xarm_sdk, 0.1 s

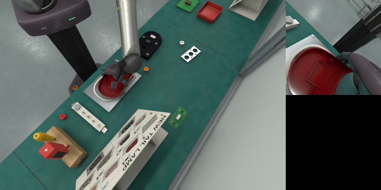R 368 144 52, 0 1 -100, -83 -56 -1, 96, tips 16 -24 117, 22 118 117, 4 118 120, -12 118 115, -28 107 100. Base. Camera 773 98 753, -34 18 -92, 47 88 0
arm.set_servo_cartesian([368.0, 144.2, 52.1, -179.6, 0.2, -56.0])
arm.set_gripper_position(850)
arm.move_thumb(15.6, -24.3, 116.8)
arm.move_index(21.7, 118.3, 117.4)
arm.move_middle(4.5, 117.9, 119.9)
arm.move_ring(-11.8, 117.8, 115.1)
arm.move_little(-28.2, 107.0, 100.5)
base.move(0.0, 0.0, 0.0)

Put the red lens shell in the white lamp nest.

arm.set_servo_cartesian([358.8, 129.9, 47.5, -179.9, 0.6, -64.5])
arm.move_thumb(11.6, -21.2, 116.8)
arm.move_index(21.5, 107.1, 122.3)
arm.move_middle(4.9, 107.9, 122.6)
arm.move_ring(-11.2, 111.6, 117.3)
base.move(-0.2, -0.1, 0.0)
